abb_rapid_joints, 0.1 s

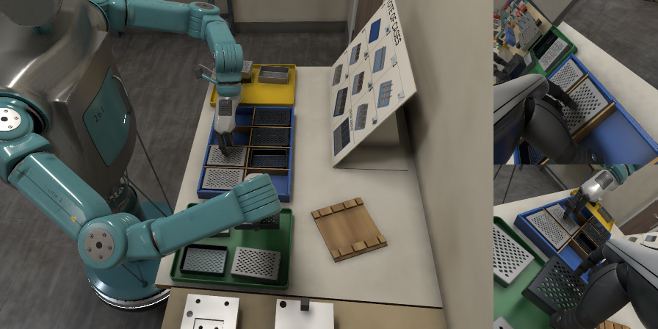R joints 70 34 -39 68 90 -98 -69, 555 -238 89, 0 0 -100, -7 100 0, 42, tips 15 6 125, 15 82 125, 6 45 63. L joints 78 23 -72 98 80 -75 -20, 451 9 53, 1 16 -99, 0 99 16, 51, tips 15 -1 124, 16 -91 125, 7 -43 74. Torso joints 267. Base. Camera 647 -716 826, -13 63 -76, 99 11 -8
T_ROB_R: MoveAbsJ [70.1,34.4,-38.7,68.2,90.0,-98.0,-68.7], vmax, fine, tool0;
T_ROB_R: g_MoveTo 42.0;
T_ROB_R: Set_thumb [15.4,6.4,124.6];
T_ROB_R: Set_index [15.3,82.3,125.1];
T_ROB_R: Set_middle [6.5,44.6,62.8];
T_ROB_L: MoveAbsJ [77.7,22.7,-72.4,98.3,80.4,-74.7,-20.0], vmax, fine, tool0;
T_ROB_L: g_MoveTo 50.7;
T_ROB_L: Set_thumb [15.0,-1.4,124.3];
T_ROB_L: Set_index [15.5,-90.8,125.2];
T_ROB_L: Set_middle [6.5,-43.4,74.0];
Set_torso [267.0];
Set_base [0.0,0.0,0.0];

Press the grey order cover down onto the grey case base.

T_ROB_R: MoveAbsJ [70.3,34.3,-38.7,67.9,90.0,-98.1,-68.9], vmax, fine, tool0;
T_ROB_R: g_MoveTo 26.5;
T_ROB_R: Set_thumb [15.7,18.0,124.4];
T_ROB_R: Set_index [16.1,72.0,124.5];
T_ROB_R: Set_middle [6.5,44.7,62.9];
T_ROB_L: MoveAbsJ [77.5,22.4,-73.0,97.8,79.9,-74.9,-20.0], vmax, fine, tool0;
T_ROB_L: g_MoveTo 51.4;
T_ROB_L: Set_thumb [15.4,-0.8,124.3];
T_ROB_L: Set_index [14.7,-92.4,125.2];
T_ROB_L: Set_middle [6.6,-43.4,74.1];
Set_base [0.1,0.0,0.0];
